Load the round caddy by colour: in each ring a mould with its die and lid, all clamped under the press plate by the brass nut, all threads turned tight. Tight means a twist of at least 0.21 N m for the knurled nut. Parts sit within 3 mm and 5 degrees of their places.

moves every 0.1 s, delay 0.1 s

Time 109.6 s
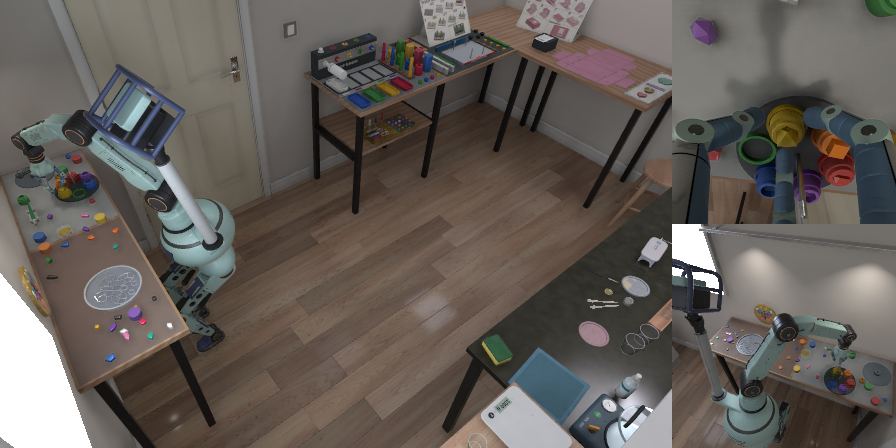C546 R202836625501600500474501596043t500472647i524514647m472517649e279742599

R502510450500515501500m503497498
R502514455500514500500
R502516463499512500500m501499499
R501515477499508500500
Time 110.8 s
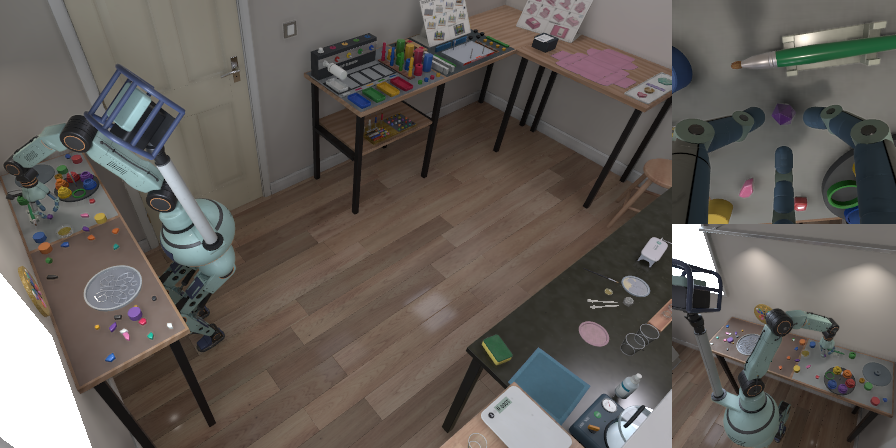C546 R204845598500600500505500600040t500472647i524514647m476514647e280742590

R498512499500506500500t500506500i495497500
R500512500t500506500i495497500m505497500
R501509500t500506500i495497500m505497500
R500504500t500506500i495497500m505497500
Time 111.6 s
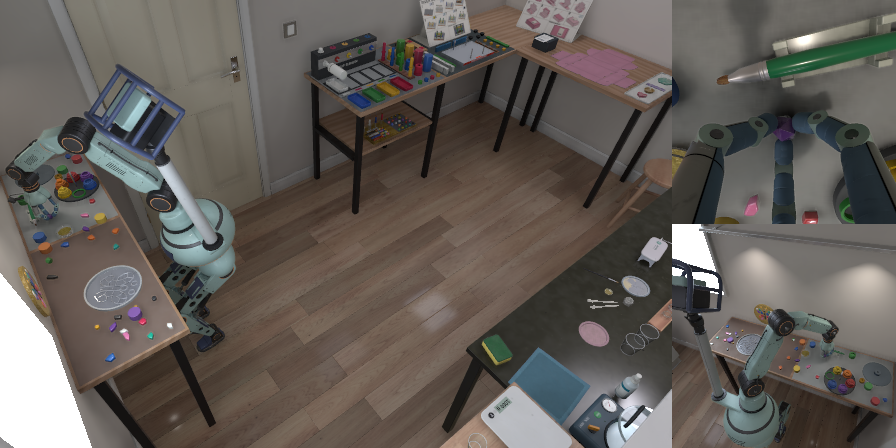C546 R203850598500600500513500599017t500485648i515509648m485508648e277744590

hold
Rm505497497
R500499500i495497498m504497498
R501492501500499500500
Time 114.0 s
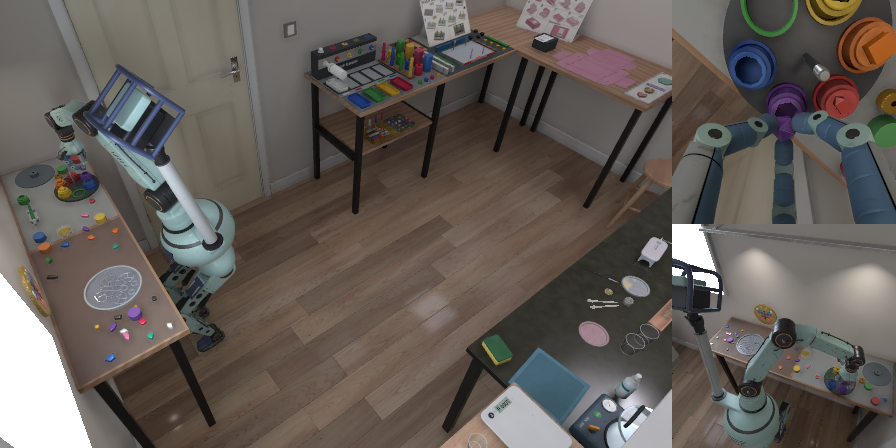C546 R221834659501600499420501559016t500485647i514508647m486508647e285739611

R500505500
hold
hold
hold
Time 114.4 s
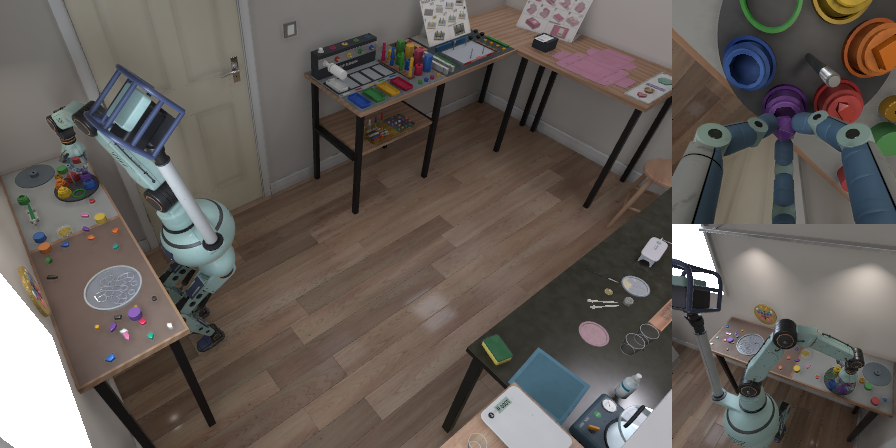C546 R220837659500600500417500556016t500485647i514508647m486508647e284740611

R500502500500499500500
R500505499
R500507499
R500508500
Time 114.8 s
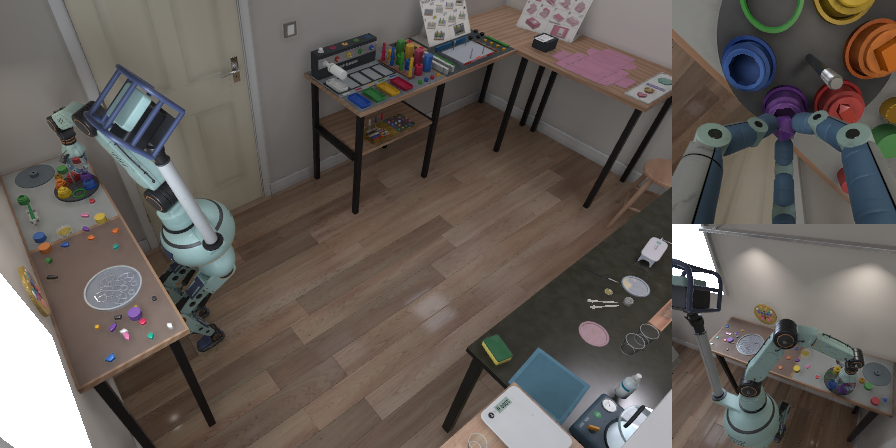C546 R220838659500600500417500556016t500485647i514508647m486508647e284740611

R500507500
R500505500
hold
hold
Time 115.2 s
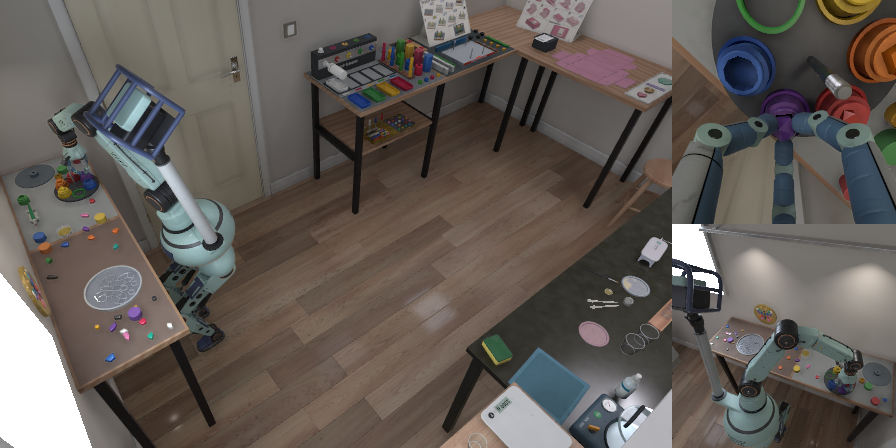C546 R220841659500600500417500556016t500485647i514508647m486508647e283741612

Ri495498498
hold
Rt500503499i496499499m503498499
R500501500t500501500i499499500m501499500
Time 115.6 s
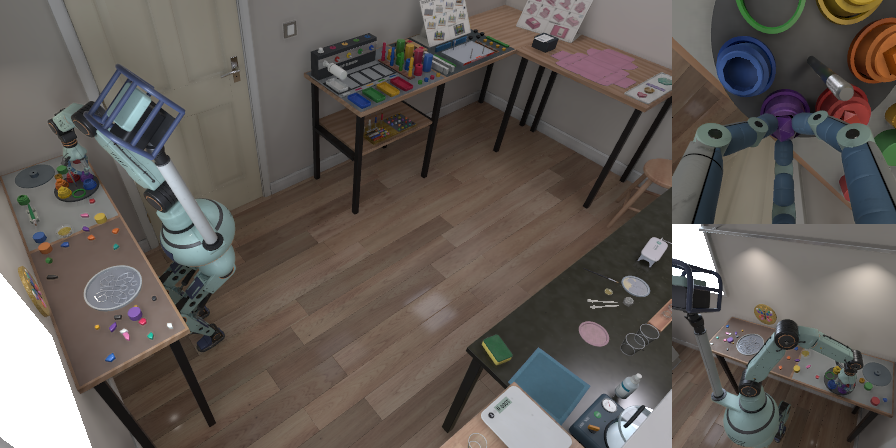C546 R220841659500600500417500556016t500485647i514509647m485508647e283741612

R500502500t500499500i501500500m499501500
Rt500497500i503501500m497502500
R500500500t500495500i505503500m495503500
R500493500t500487500i512507500m489507500
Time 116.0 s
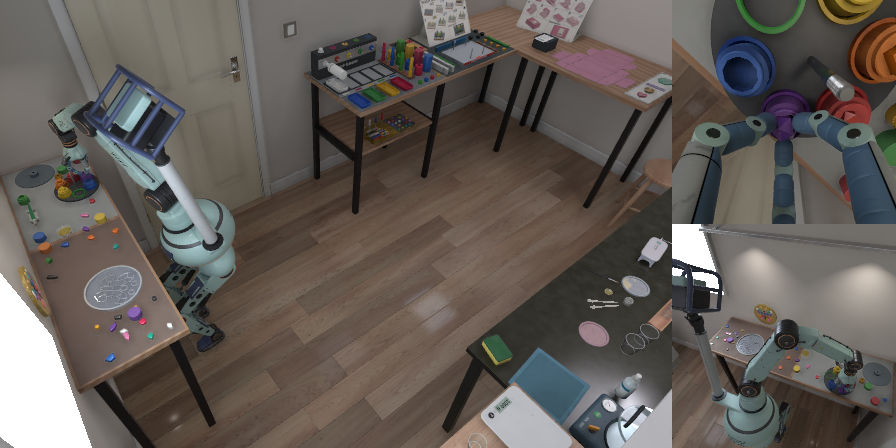C546 R220841659500600500417500556019t500483647i515509646m484509646e283741612

R501486501t500490500
R508488505i506503500m495503500
R515493509i501500500
R515498509
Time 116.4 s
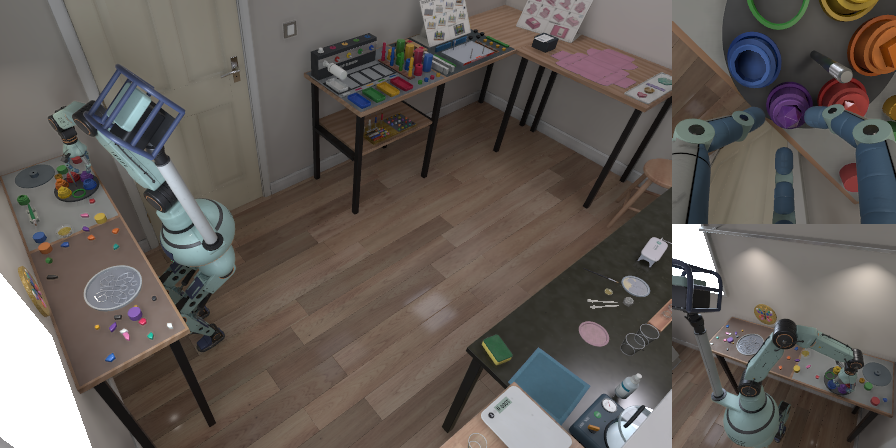C546 R223837661500600500417500556041t500472647i525515647m475515647e285740611

R511501506
R505503503
R502505500
R500506499
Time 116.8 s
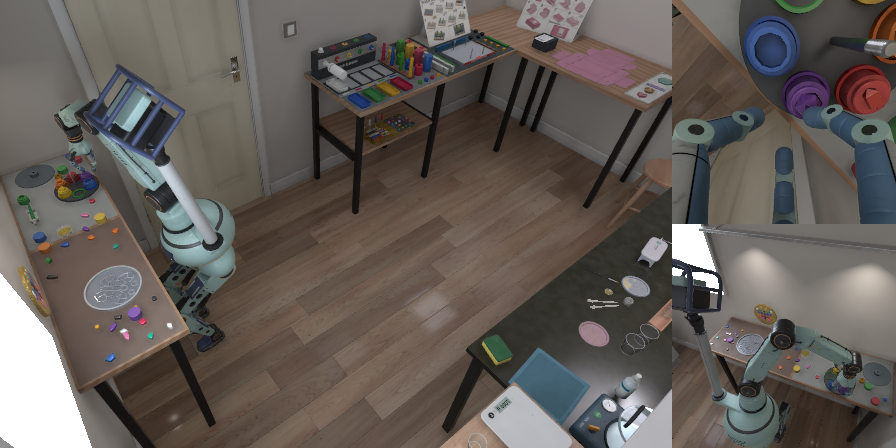C546 R227837663500600500417500556041t500472647i525514647m475514647e287738612

R499505499
R499505500
R499505500
Ri502501502
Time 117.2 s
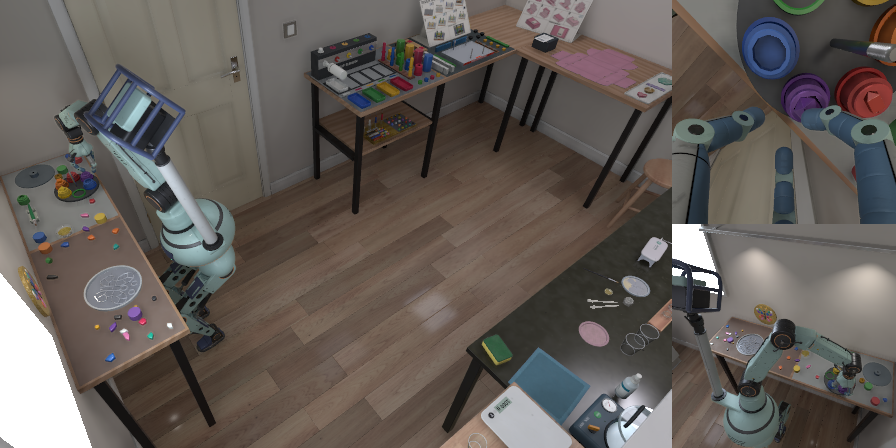C546 R226838663499600500417499556039t500472647i522513645m475514647e286739612

hold
Ri504502503
Ri504503503
R500503500i505503503
R500497500
R500491500i506503503
R500491500500500499500i503502501
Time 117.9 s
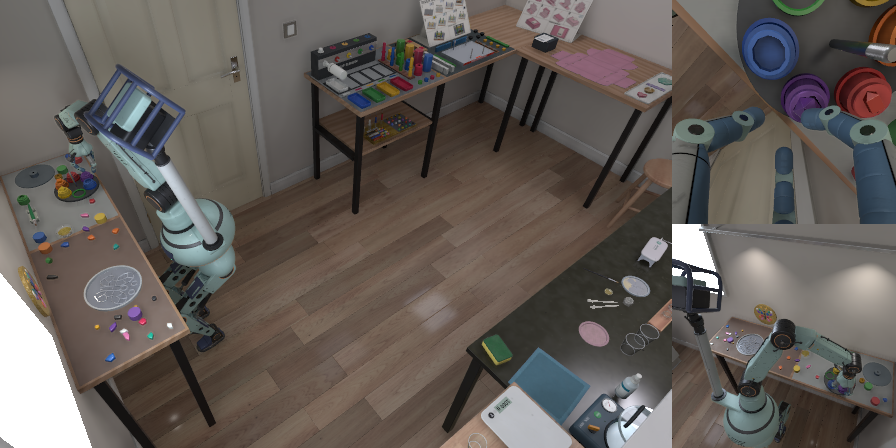C546 R226838662499600500417499556040t500472647i524514647m475514647e286738612

Ri499499499
Ri497499499
hold
R500498500t500495499i503502499m496502500
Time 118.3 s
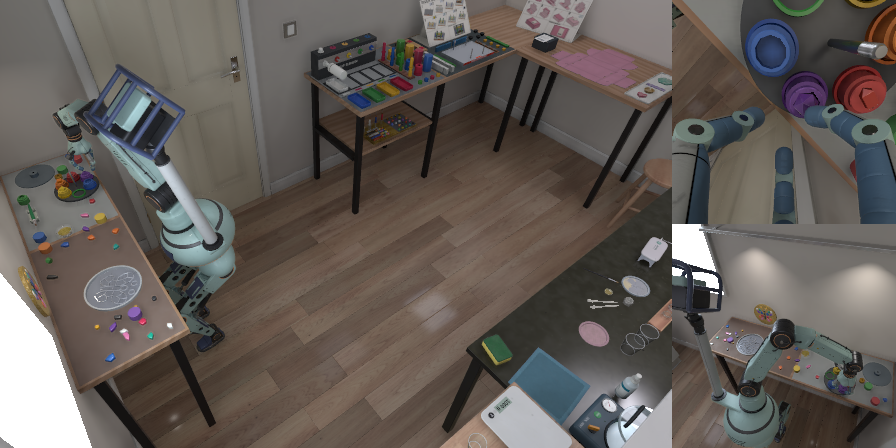C546 R226836662500600500417500556041t500472647i525515647m475514647e287738611

R499490499t500489500i509505500m490505500
R498481497i509505500m491505500
R494472489
R490468479
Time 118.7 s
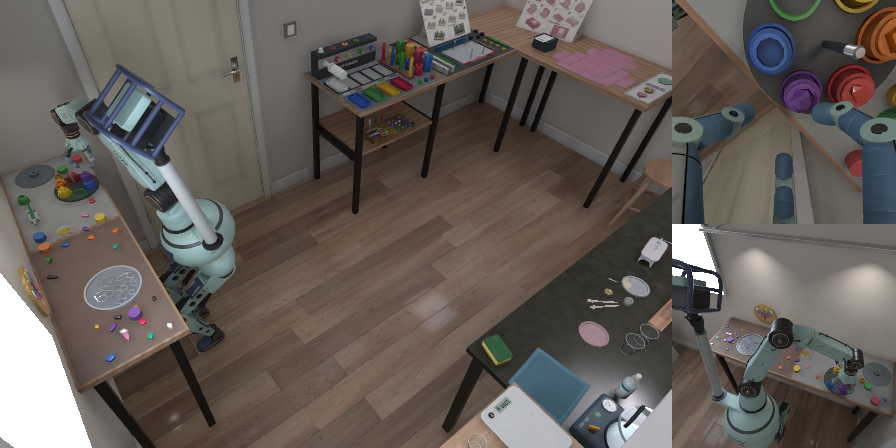C546 R226830661500600500417500556059t500462647i532519647m467519647e288737610

R483472467
R479482457
R476493451
R475501450
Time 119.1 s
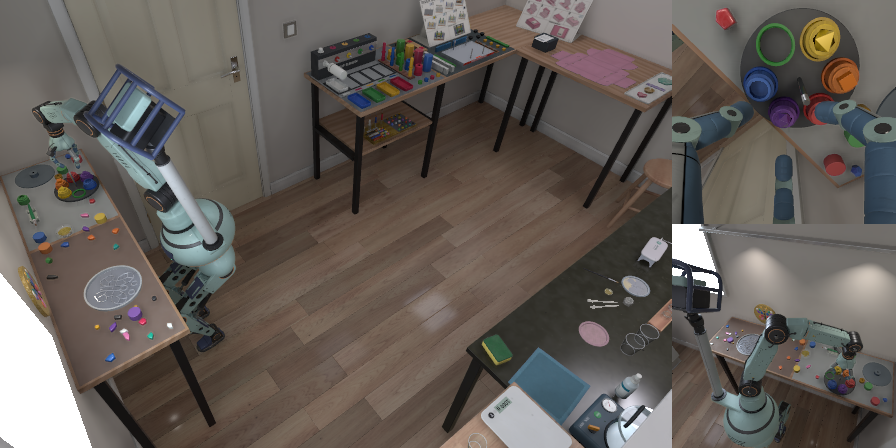C546 R218820646500600500417500556062t500461647i534520647m466519647e290735604

R475506451
R475510451
R476512452
R476512451
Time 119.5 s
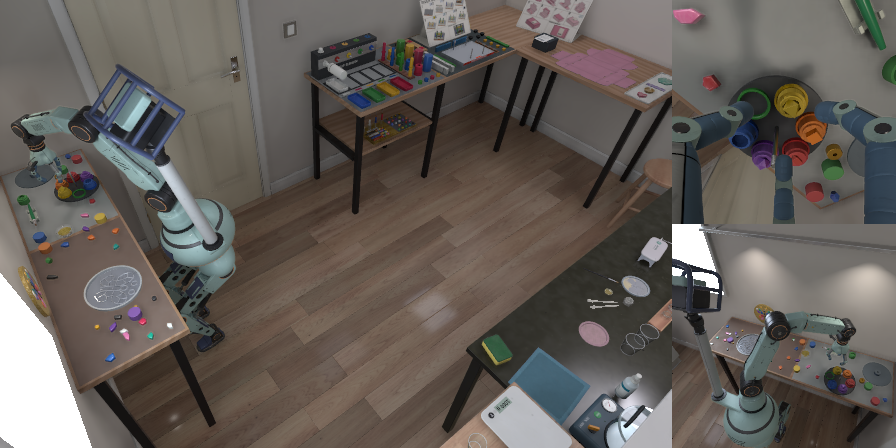C546 R207823624501600501417500556062t500461647i534520647m466519647e287737598

R475514452
R477517454
R481520462
R486523471
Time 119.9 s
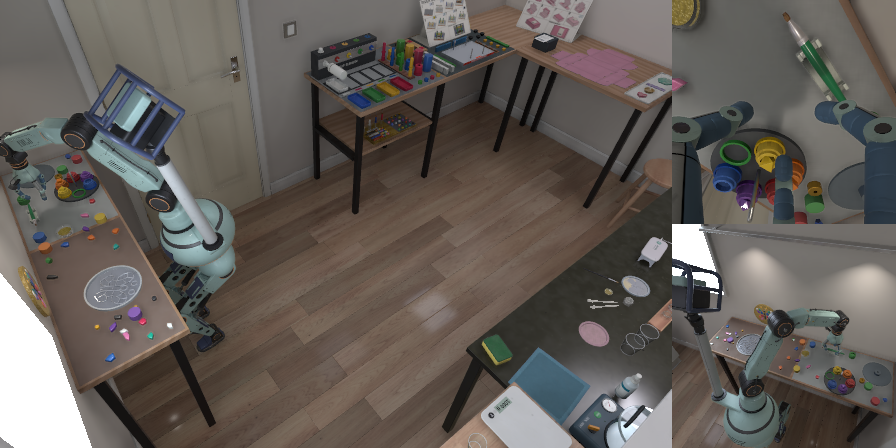C546 R197829604501600501417500556062t500461647i534520647m466519647e280742593

R491522483
R496517493
R499510498
R500505499
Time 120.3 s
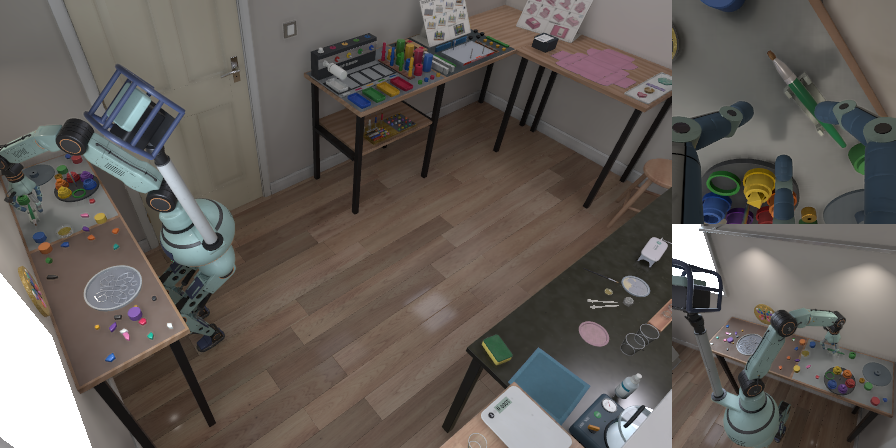C546 R194838598501600500417500556062t500461647i534520647m466519647e275746591

R500502500
hold
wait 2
B500499500
B498495500
